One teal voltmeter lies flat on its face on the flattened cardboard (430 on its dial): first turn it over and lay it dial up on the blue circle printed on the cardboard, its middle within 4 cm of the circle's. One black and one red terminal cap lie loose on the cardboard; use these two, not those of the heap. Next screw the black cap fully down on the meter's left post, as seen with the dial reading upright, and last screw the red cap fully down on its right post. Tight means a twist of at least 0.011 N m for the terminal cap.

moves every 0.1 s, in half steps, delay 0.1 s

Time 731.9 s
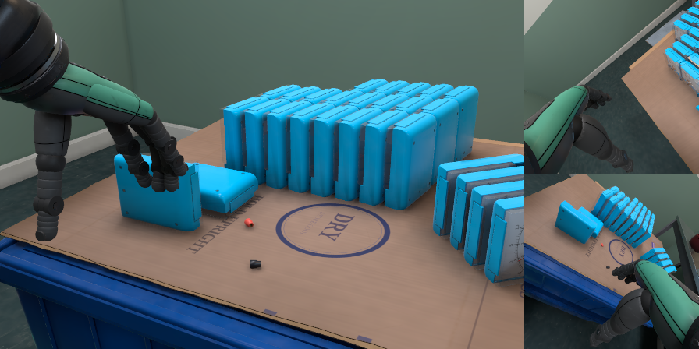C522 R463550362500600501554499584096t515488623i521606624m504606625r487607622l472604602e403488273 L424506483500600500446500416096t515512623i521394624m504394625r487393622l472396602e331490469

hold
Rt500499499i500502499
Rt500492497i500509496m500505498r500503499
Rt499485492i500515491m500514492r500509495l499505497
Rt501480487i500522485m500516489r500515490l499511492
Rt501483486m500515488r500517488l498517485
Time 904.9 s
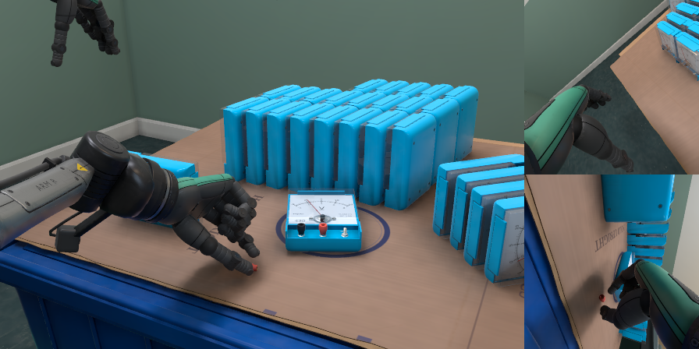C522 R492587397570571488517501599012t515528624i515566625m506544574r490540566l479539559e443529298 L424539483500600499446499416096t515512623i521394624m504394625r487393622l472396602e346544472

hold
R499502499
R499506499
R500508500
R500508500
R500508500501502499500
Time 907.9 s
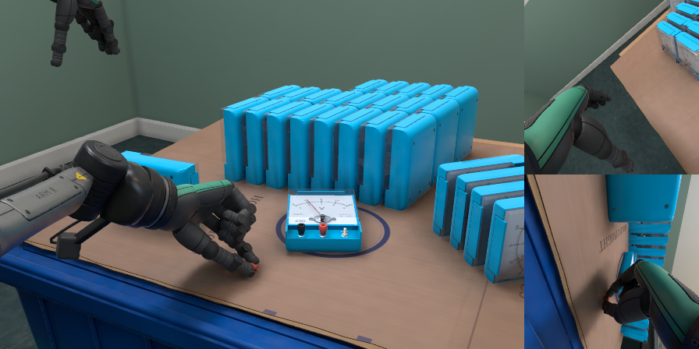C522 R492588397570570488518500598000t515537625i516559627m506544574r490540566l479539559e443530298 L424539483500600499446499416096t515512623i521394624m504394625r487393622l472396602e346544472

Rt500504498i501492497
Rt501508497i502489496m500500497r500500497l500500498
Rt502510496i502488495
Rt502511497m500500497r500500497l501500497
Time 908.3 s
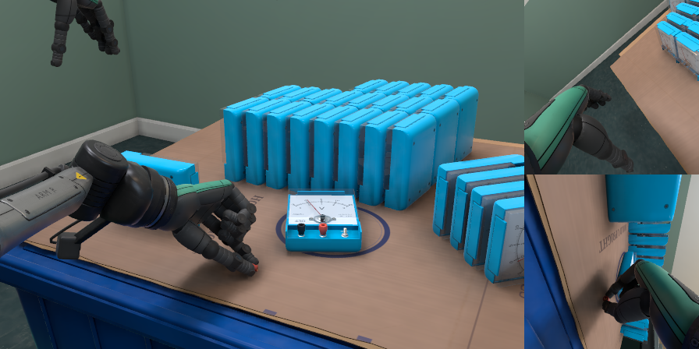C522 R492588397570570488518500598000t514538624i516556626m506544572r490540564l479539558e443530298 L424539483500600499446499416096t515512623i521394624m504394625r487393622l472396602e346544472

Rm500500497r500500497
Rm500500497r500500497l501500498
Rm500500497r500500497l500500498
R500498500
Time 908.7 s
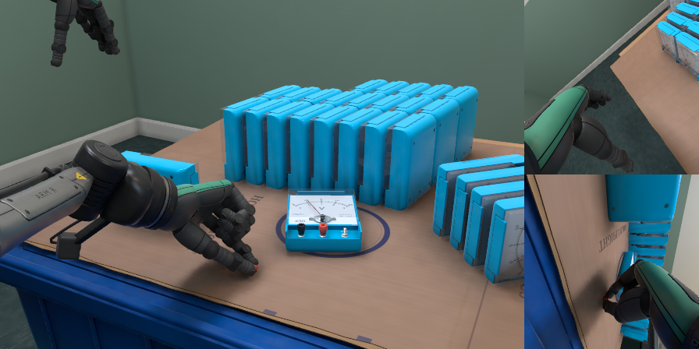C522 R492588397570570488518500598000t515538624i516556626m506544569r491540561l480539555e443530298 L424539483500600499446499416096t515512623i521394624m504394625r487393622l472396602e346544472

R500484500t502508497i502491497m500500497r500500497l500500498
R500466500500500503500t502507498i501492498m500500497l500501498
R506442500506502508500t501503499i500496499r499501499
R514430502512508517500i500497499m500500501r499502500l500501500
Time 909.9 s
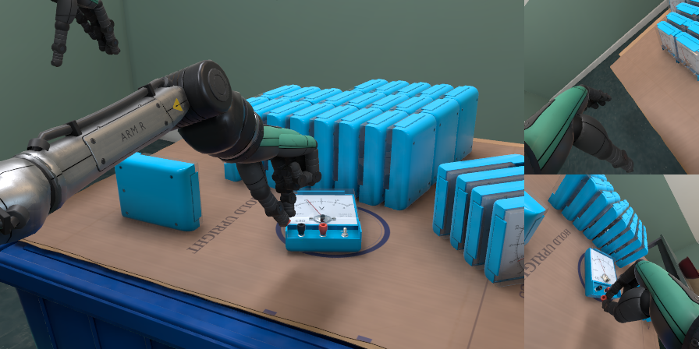C522 R507572401518598511555480581000t516539624i516555626m506544567r490542560l479540554e447530301 L424538483500600499446499416096t515512623i521394624m504394625r487393622l472396602e346544472

R547498509538528547500
R545502507538528547500
R544502506538528547500
R544504506537528546500
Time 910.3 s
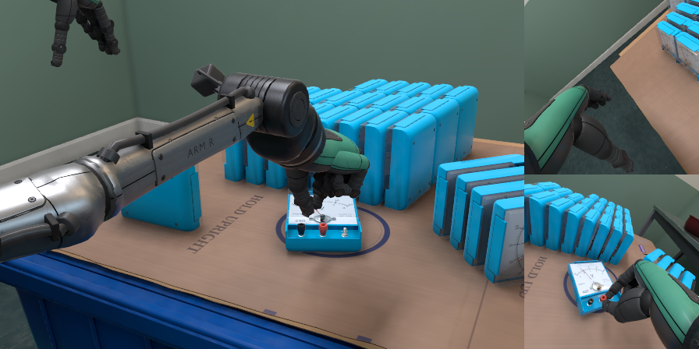C522 R515572404489592536576484563000t516539624i516555626m506544567r490542560l479540554e451531305 L424539483500600499446499416096t515512623i521394624m504394625r487393622l472396602e346544472

R544506509537528546500e519500518
R540512507535528544500
R528524505525520532500
R514534502513510515500
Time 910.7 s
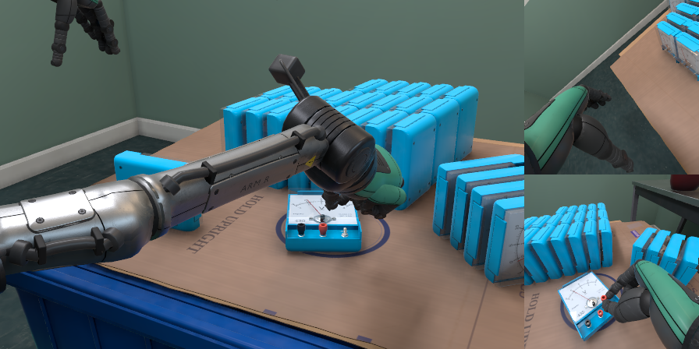C522 R524573407471574561590498544000t516539624i516555626m506544567r490542560l479540554e455532309 L424538483500600499446499416096t515512623i521394624m504394625r487393622l472396602e346544472

R504524501504504504500
hold
R499500499
hold
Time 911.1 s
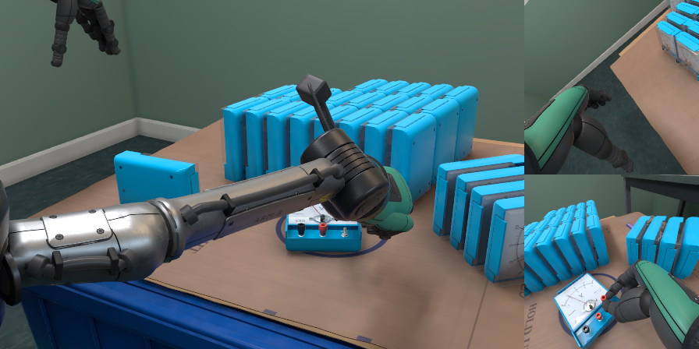C522 R525577407470571564591501542000t516539624i516555626m506544567r490542560l479540554e455533309 L424539483500600499446499416096t515512623i521394624m504394625r487393622l472396602e346544472

hold
R501502499
R501504496
R503504494
R503504494
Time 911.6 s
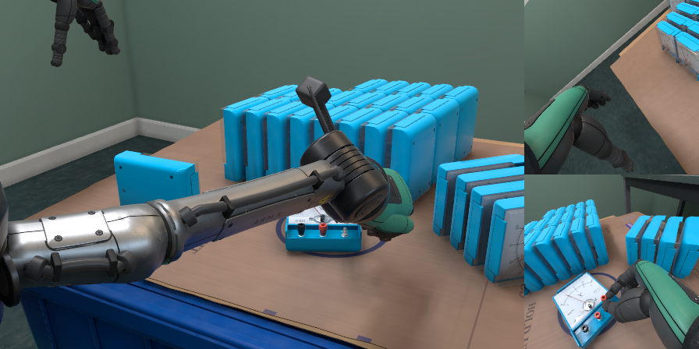C522 R525578406470571564591500541000t516539624i516555626m506544567r490542560l479540554e455533309 L424539483500600499446499416096t515512623i521394624m504394625r487393622l472396602e346544472

R504506496t500505498m500500501l500500501
R501506496
R501506496
R500506497
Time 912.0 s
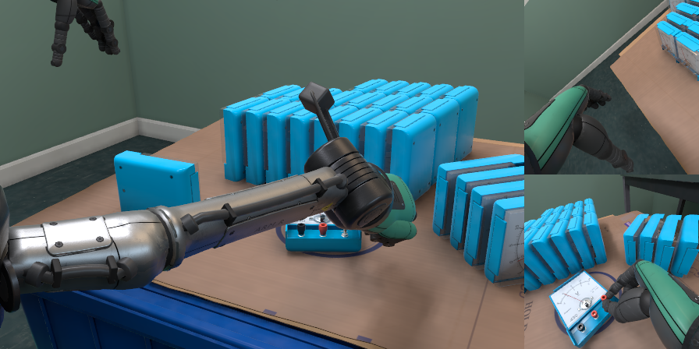C522 R525579406470571564591500542000t515539624i516556626m506544568r490542560l478540555e454534310 L424539483500600499446499416096t515512623i521394624m504394625r487393622l472396602e346544472

R501506499
R500506500
R500506500
R500506500t500501500i501496499
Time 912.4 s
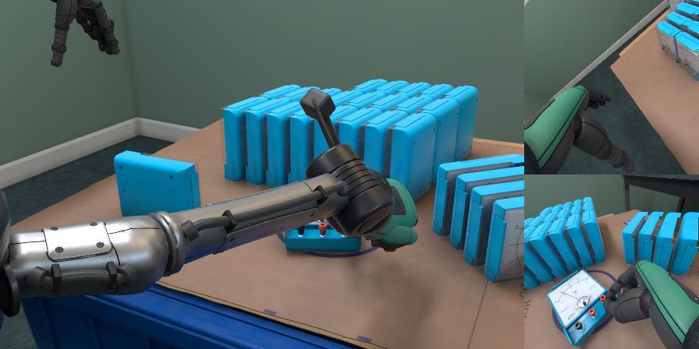C522 R526581405470571564591500542000t515541623i516554625m506544568r490542560l478540555e455535310 L424539483500600499446499416096t515512623i521394624m504394625r487393622l472396602e346544472

hold
R500498500
hold
hold
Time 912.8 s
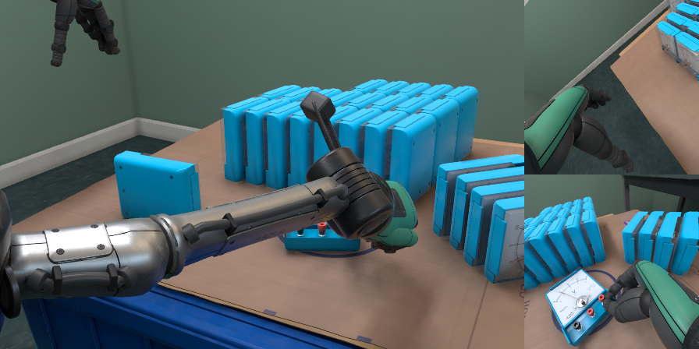C522 R526581405470571564591500541000t515540623i517553625m506544568r490542560l478540555e455535310 L424539483500600499446499416096t515512623i521394624m504394625r487393622l472396602e346544472

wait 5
Rt500499500i499500500m500500502r500499501l501500501
Rt500495500i499505500m500499504r500498503l500500502
Rt500492501i499509500m500500505r500498504
Ri499509501m500499503l500500502
Ri499509501m500500502r500500502
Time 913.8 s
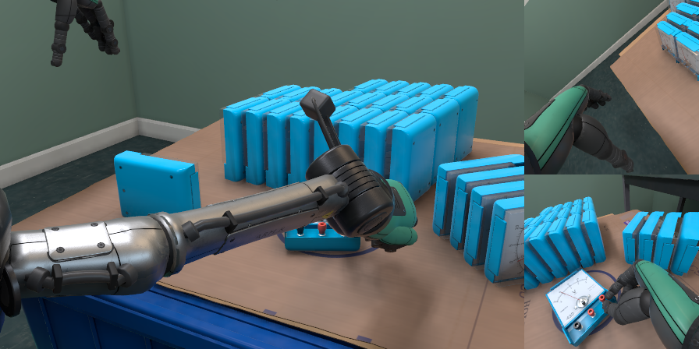C522 R526581406470571564591500542001t515534624i516557625m506544573r490540564l478540557e455535310 L424539483500600499446499416096t515512623i521394624m504394625r487393622l472396602e346544472

R499498499r500500502l500500502
R499484499i499506501r500501502
R499468499496498502500
R490456499475492506500i499500500l501499501
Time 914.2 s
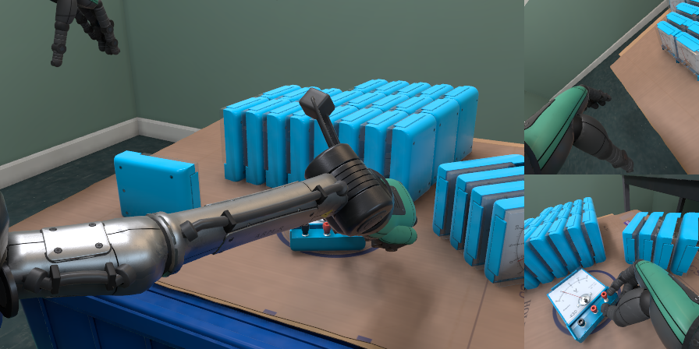C522 R526579405470571564591501541007t515532625i515564626m506544574r490540566l478540559e455534309 L424539483500600499446499416096t515512623i521394624m504394625r487393622l472396602e346544472

R482454496452488513500i500497500
R476456496438484516500
R476462496434482517500
R476464496431482517500
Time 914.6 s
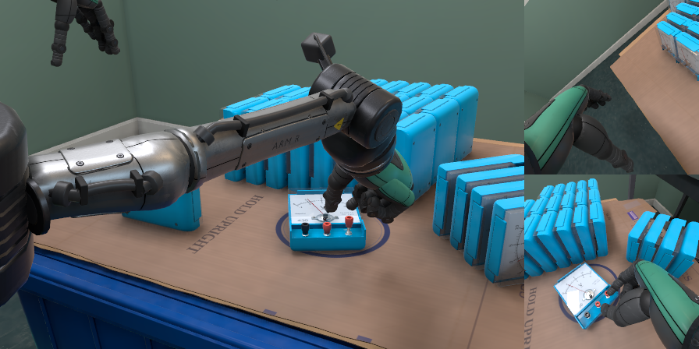C522 R521571404459584535586522546006t515532625i515562626m506543574r490540566l479539559e463520315 L424539483500600499446499416096t515512623i521394624m504394625r487393622l472396602e346544472

R474464495430482519500
R473464496430480519500
R474468498434482517500
R483478498456488511500
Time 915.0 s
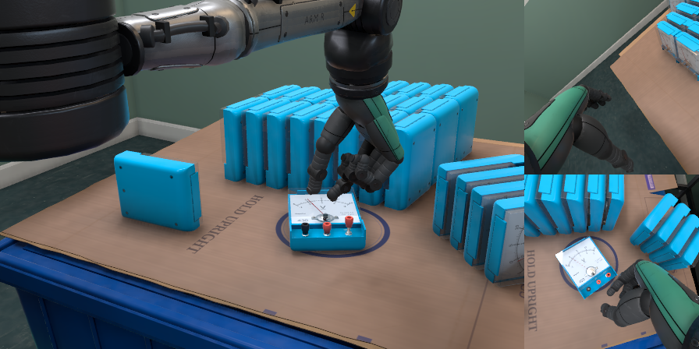C522 R516564401447584488576553538006t515532625i515562626m506543574r490540566l479539559e472505332 L424539483500600499446499416096t515512623i521394624m504394625r487393622l472396602e346544472

R493490499
hold
hold
Ri500501500
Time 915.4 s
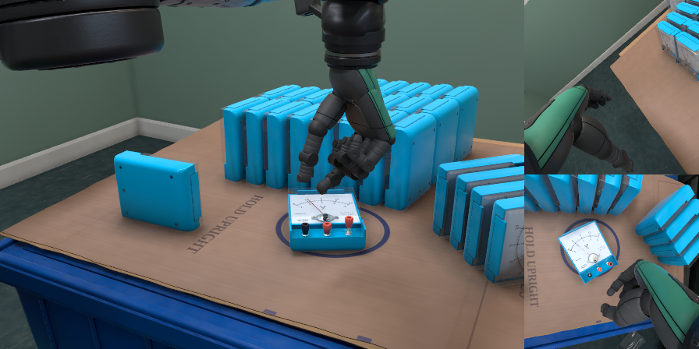C522 R514562400445580476573560533006t515532625i515562626m506543574r490540566l479539559e473502335 L424539482500600499446499416096t515512623i521394624m504394625r487393622l472396602e346544472

Rt514506499i500510501m500500505r500500501
Rt538521491i498539497m498511532r499500516l500498505
Rt548539477i505562486m496554551r496527548l497507528
Rt534551462i509559477m495598527r493578545l488542544
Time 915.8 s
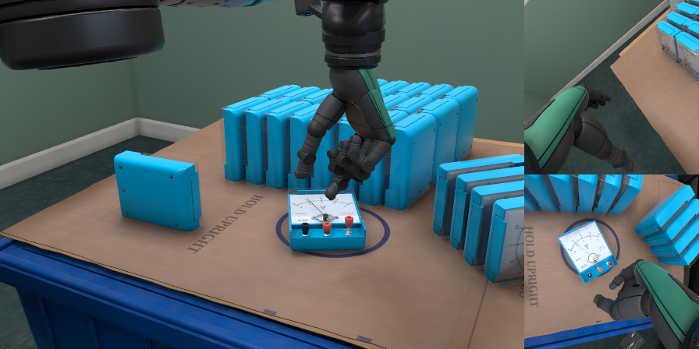C522 R514562400445580476573560533013t553551617i515601624m504557611r489542590l481538570e473502335 L424539483500600499446499416096t515512623i521394624m504394625r487393622l472396602e346544472

Rt503553457i510538478m500595493r494597514l479577523
Rt491534472i507518486m502555476r496574483l482570498
Rt493514487i504509492m503512491r500524488l494536487
Rt497501500i502500500m501491507r500503497l500513490
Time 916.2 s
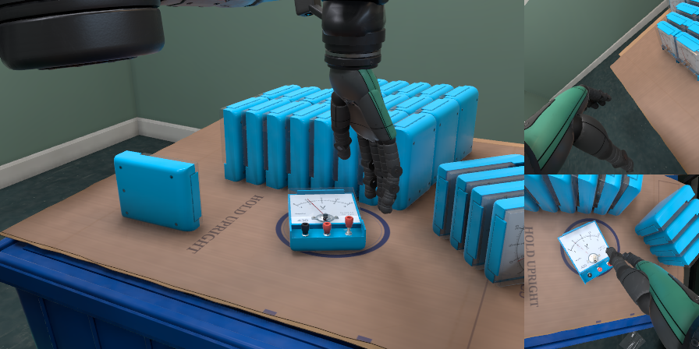C522 R514562400445580476573560533029t560602575i526640601m504650605r483639603l458615592e473502335 L424539483500600499446499416096t515512623i521394624m504394625r487393622l472396602e346544472

Rt496493510i502488510m500445522r501477513l502497502
Rt488485516i503481515m501403495r504425509l508458514
Rt479481516i502478515m501408453r507404470l516423493
Rt478485509i501485509m499451439r506432444l516431461
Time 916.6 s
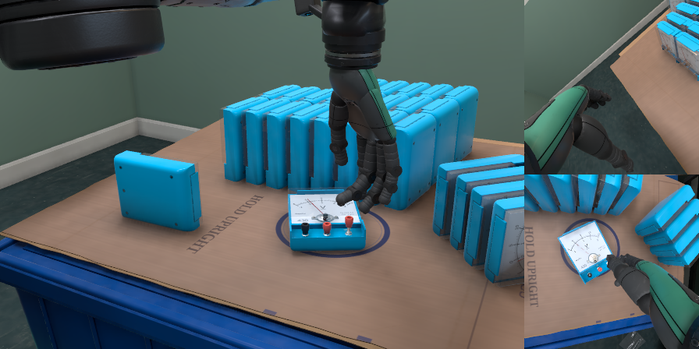C522 R514562400445580475573560533000t547588591i529622615m505550603r487561611l463569603e473502335 L424539483500600499446499416096t515512623i521394624m504394625r487393622l472396602e346544472

Rt485491505r503476451l515468452
Rt494497500i500493503l506496473
Rt499498500m500500497r500500494l501500493
R504500498500492500500r500501495l500501497
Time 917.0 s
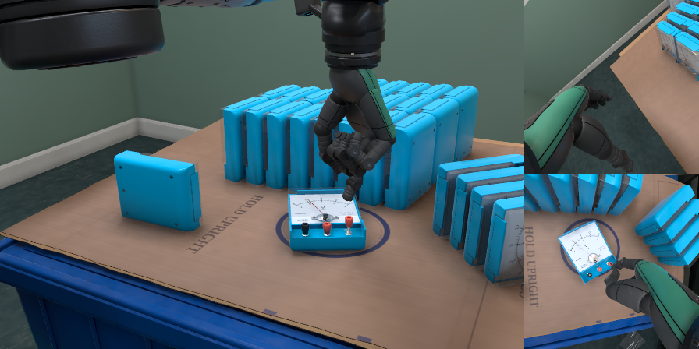C522 R514562400445580476573560533000t533580594i529611621m506540565r490537562l479537557e473502335 L424539483500600499446499416096t515512623i521394624m504394625r487393622l472396602e346544472

R521498492499450501500t500498500m500500499r500500498l500500498
R539496488499406501500r500500498
R546496489501382501500l500500499e511488544
R545498493501376501500e509496539
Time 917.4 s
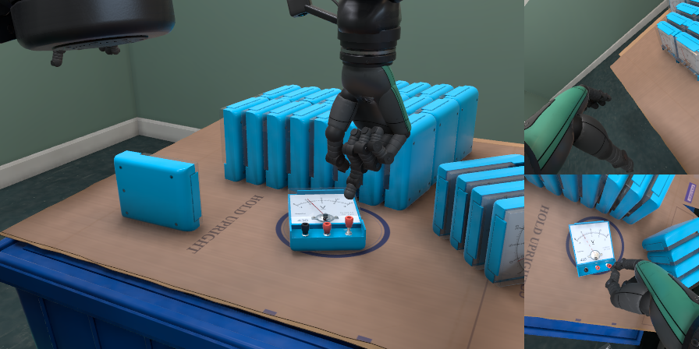C522 R522562398466580450545561566000t533578594i529610621m506540564r490537559l478537555e474500342 L424539483500600499446499416096t515512623i521394624m504394625r487393622l472396602e346544472

R544500500501376501500
R543500510501376501500
R537500519503376500500
R532498527503376500500
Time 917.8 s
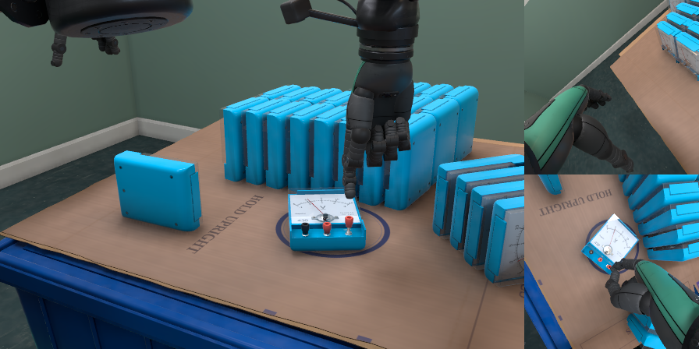C522 R532562399516580442478560577000t533578594i529610621m506540564r490537559l478537554e475499351 L424539483500600499446499416096t515512623i521394624m504394625r487393622l472396602e346544472

R525498535500376500500
R519498538500376500500
R508500541501376501500
R501500542501376501500
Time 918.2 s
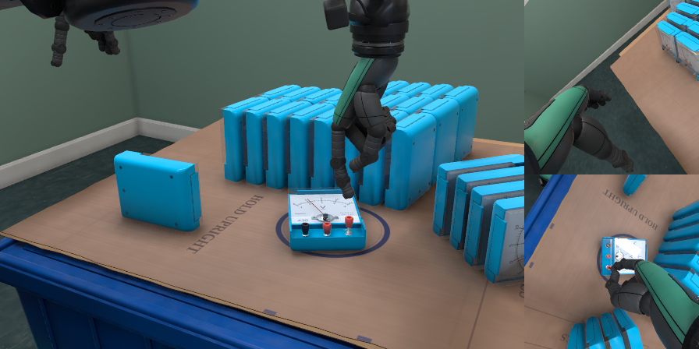C522 R538562409557580482424560524000t533578594i529610621m506540564r490537559l478537554e475499355 L424539483500600499446499416096t515512623i521394624m504394625r487393622l472396602e346544472

R491500541501376501500
R483498539501376501500e498508482
R473498532501376501500
R471500525500386500500
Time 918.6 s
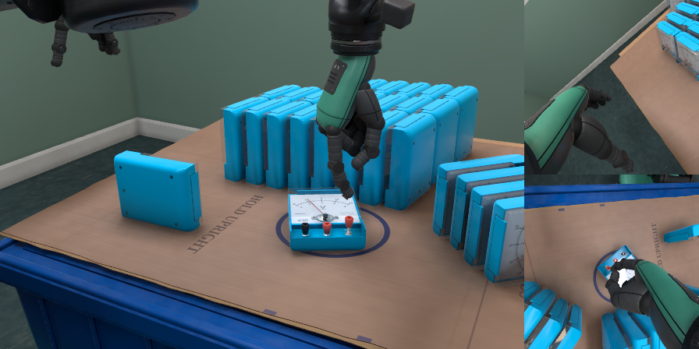C522 R534562418554580527428560464000t533578594i529610621m506540564r490537559l478537554e476500352 L424539483500600499446499416096t515512623i521394624m504394625r487393622l472396602e346544472

R479498516500426500500
R490498507500470500500
hold
hold
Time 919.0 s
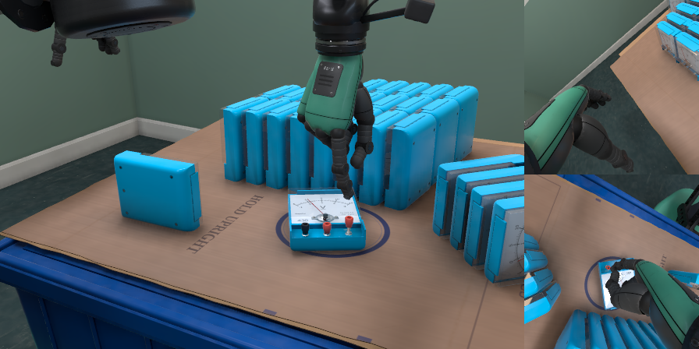C522 R531562421542580543444560443000t533578594i529610621m506540564r490537559l478537554e475500350 L424539483500600499446499416096t515512623i521394624m504394625r487393622l472396602e346544472

R501518499
R503532500500502503500
R503528500
hold
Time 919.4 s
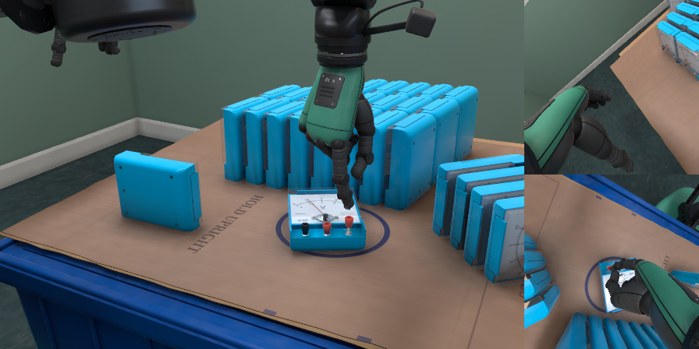C522 R532566421542580542443559443000t533578594i529610621m506540564r490537559l478537554e476501351 L424539483500600499446499416096t515512623i521394624m504394625r487393622l472396602e346544472

hold
hold
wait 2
R500502500
R499506501
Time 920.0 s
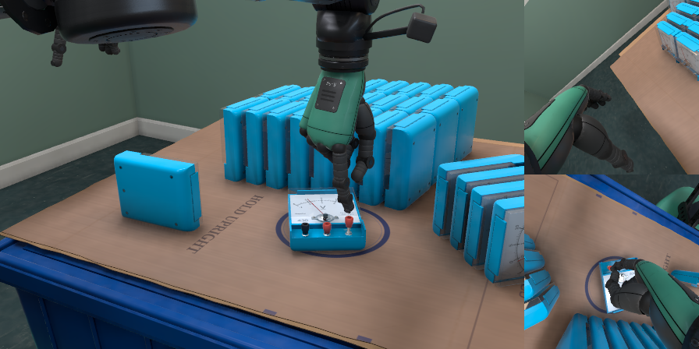C522 R532566421542580543443560443000t533578594i529610621m506540564r490537559l478537554e476501351 L424539483500600499446499416096t515512623i521394624m504394625r487393622l472396602e346544472

R497508500
R499508499
R500508500500498497500
R500508500
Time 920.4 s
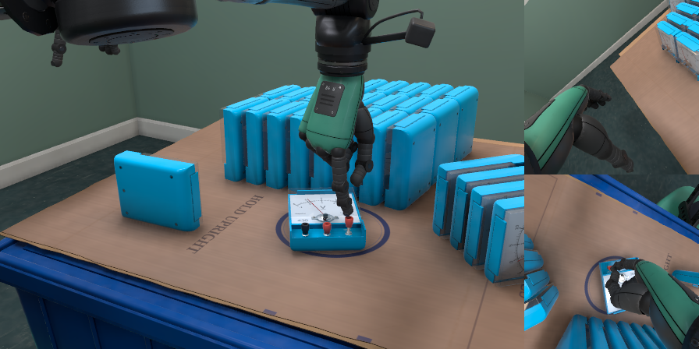C522 R531568421542580542443560443000t533578594i529610621m506540564r490537559l478537554e476501351 L424539483500600499446499416096t515512623i521394624m504394625r487393622l472396602e346544472

R500498500500500500500
hold
hold
hold
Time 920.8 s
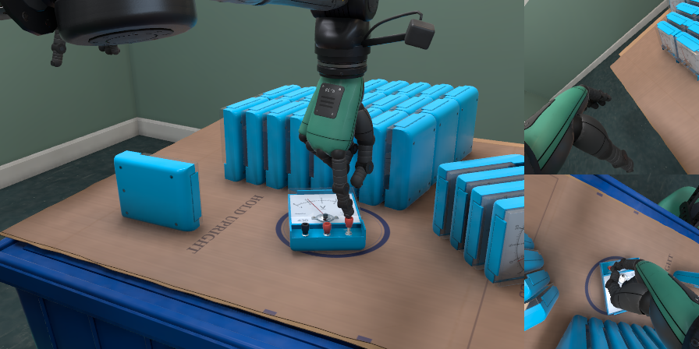C522 R532568421542580542444560443000t533578594i529609621m506540564r490537559l478537554e476501352 L424539483500600499446499416096t515512623i521394624m504394625r487393622l472396602e346544472

hold
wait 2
R499502499
R499506499501500499500
R499508499
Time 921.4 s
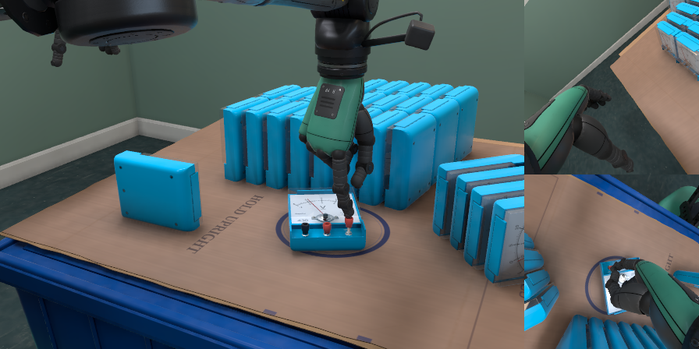C522 R531568421542580543444560443000t533578594i529609621m506540564r490537559l478537554e476501351 L424538483500600499446499416096t515512623i521394624m504394625r487393622l472396602e346544472

R500498500500500500500
Ri499500500
Ri500502500
Ri500500501
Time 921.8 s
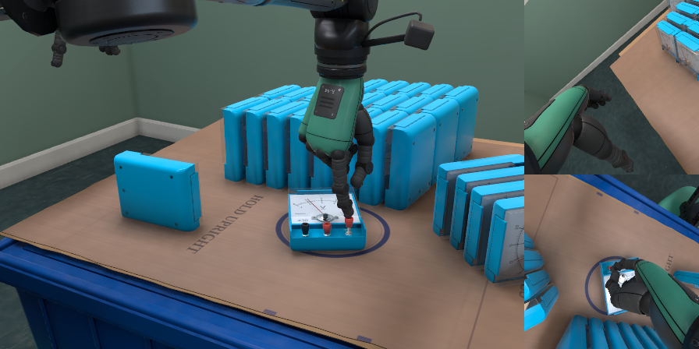C522 R531568421542580543444560443000t533578594i529609622m506540564r490537559l478537554e476501351 L424539483500600499446499416096t515512623i521394624m504394625r487393622l472396602e346544472

Ri500501500
hold
R500502500i500501499
R500504500
R500508500
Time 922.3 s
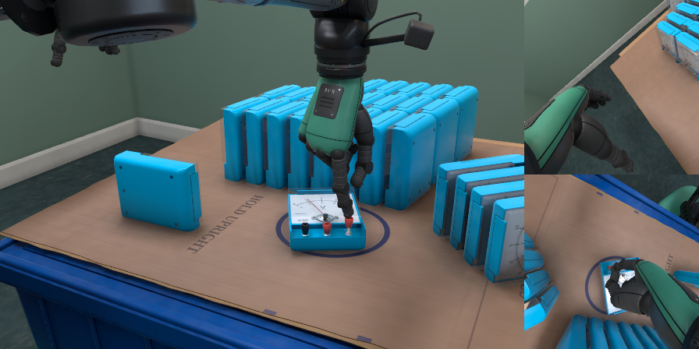C522 R531568421542580543444560443000t533578594i529609621m506540564r490537559l478537554e476501351 L424538483500600499446499416096t515512623i521394624m504394625r487393622l472396602e346544472

R500500500
hold
hold
Ri500501500
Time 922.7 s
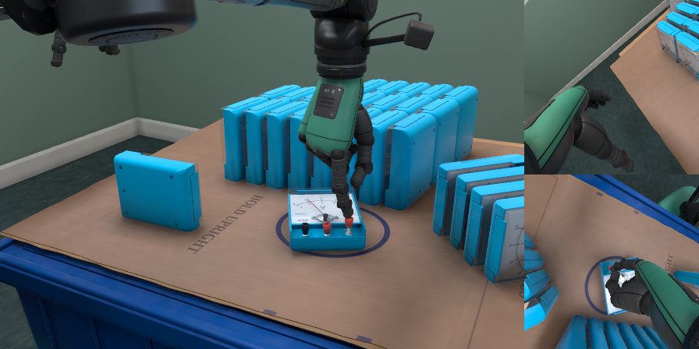C522 R531568421542580543444560443000t533578594i529610621m506540564r490537559l478537554e476501351 L424539483500600499446499416096t515512623i521394624m504394625r487393622l472396602e346544472

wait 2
R503504500
R506506500501508499500
R518508492501548499500
R529508481501594499500
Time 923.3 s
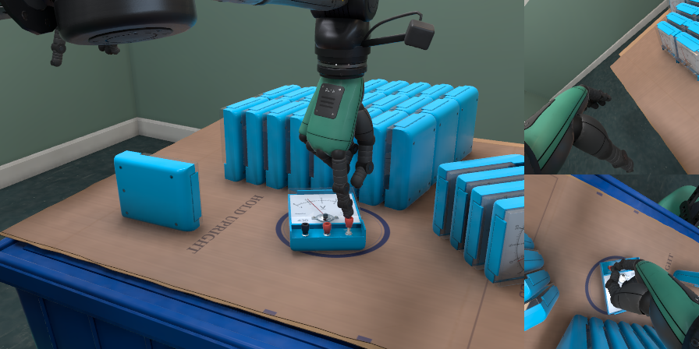C522 R533568420547580537437560451000t533578594i529610621m506540564r490537559l478537554e476501353 L424538482500600499446499416096t515512623i521394624m504394625r487393622l472396602e346544472

R532508469501618499500
R527508463501624499500
R519508457501626499500
R512508453500626497500
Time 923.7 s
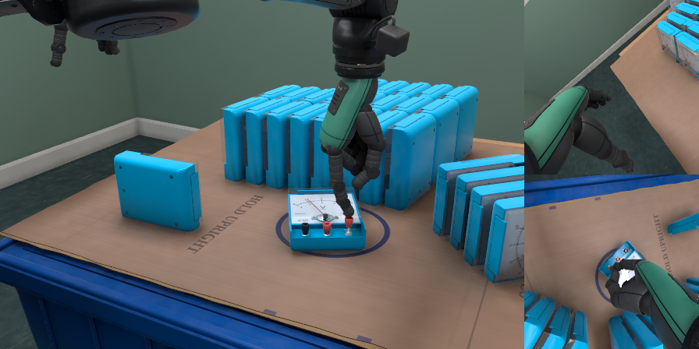C522 R538568412558581489421559515000t533578594i529609622m506540564r490537559l478537554e476501357 L424539483500600499446499416096t515512623i521394624m504394625r487393622l472396602e346544472

R499506452498626496500i500502499
R489506454498626496500
R481506457498626496500i500503499
R472506463497624497500
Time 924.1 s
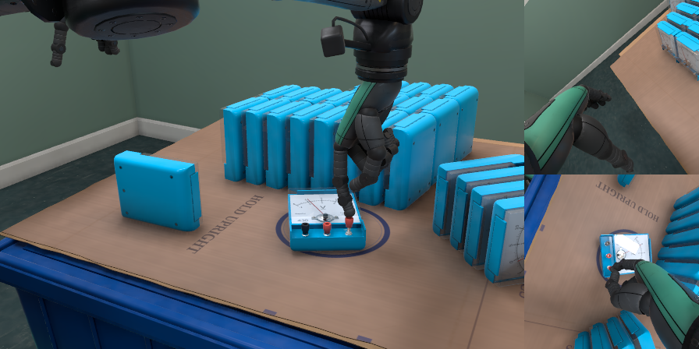C522 R536568402534581452453559566000t533578594i529609621m506540564r490537559l478537554e476500354 L424539483500600499446499416096t515512623i521394624m504394625r487393622l472396602e346544472

R464506471497624497500e496506455
R458508480497626497500
R456508488497626500500
R453506497497626500500
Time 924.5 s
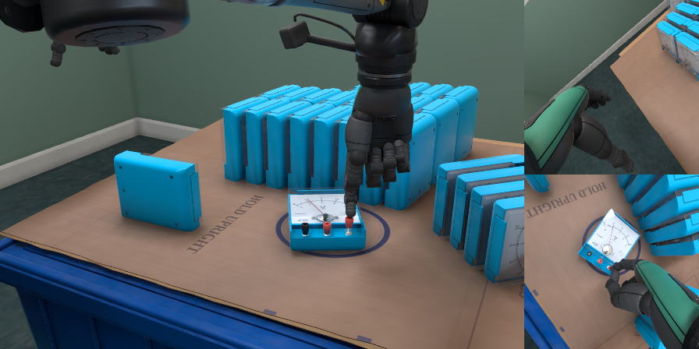C522 R526569397485581443521559578000t533578594i529609622m506540564r490537559l478537554e475501344 L424539482500600499446499416096t515512623i521394624m504394625r487393622l472396602e346544472

R456506508496626502500
R458506518496626502500i500503499
R465506528496626502500
R470506535496624502500
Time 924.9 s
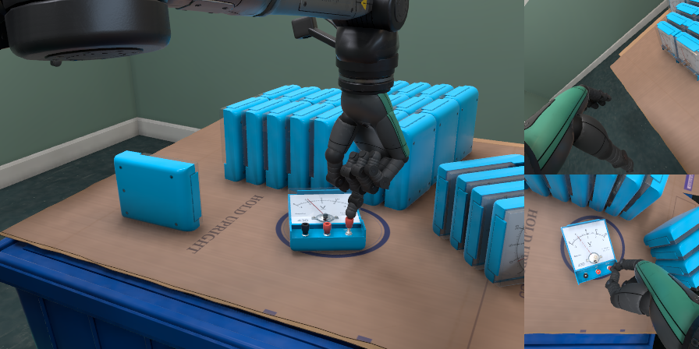C522 R515569402444581483577559527000t533578594i529610622m506540564r490537559l478537554e473502336 L424538482500600499446499416096t515512623i521394624m504394625r487393622l472396602e346544472

R480506539497624503500e500502494
R490506543499626504500i500503499e502502504
R500506544499626504500
R508506544499626504500
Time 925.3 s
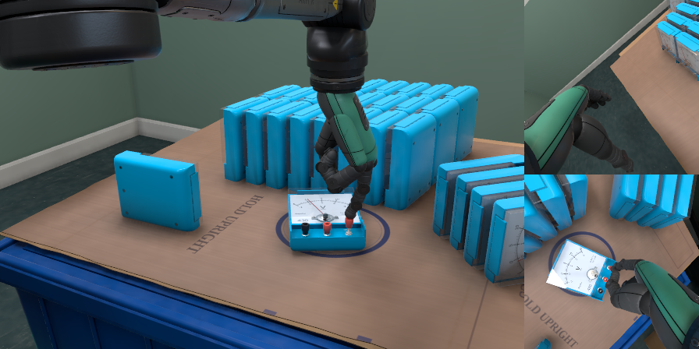C522 R513569411447580527573560467000t533578594i528610621m506540564r490537559l478537554e473502336 L424539482500600499446499416096t515512623i521394624m504394625r487393622l472396602e346545472

R519506541500626503500
R526508536500624503500
R536508526500624503500
R540508519502618504500i501502499e507490542
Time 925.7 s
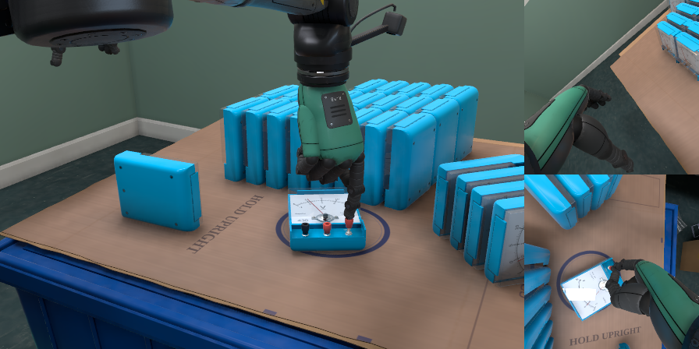C522 R519568421486580558521560423000t533578594i528611621m506540564r490537559l478537554e474498344 L424538482500600499446499416096t515512623i521394624m504394625r487393622l472396602e346544472

R529508511503578503500
Ri501502499
Ri501501499
Ri501500499
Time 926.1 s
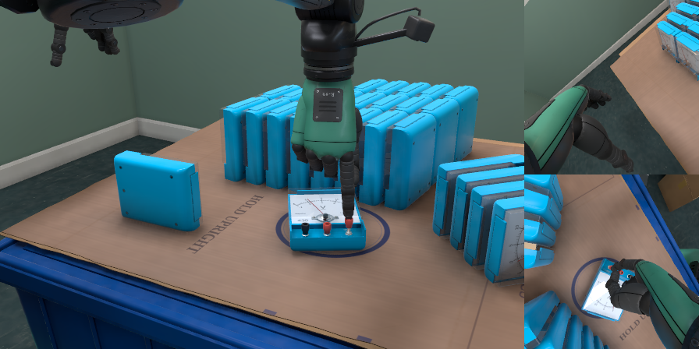C522 R524568423512580558485560421000t533578594i529611621m506540564r490537559l478537554e475497348 L424538483500600499446499416096t515512623i521394624m504394625r487393622l472396602e346545472

hold
R500502500
R501498499i501502500
R501492499
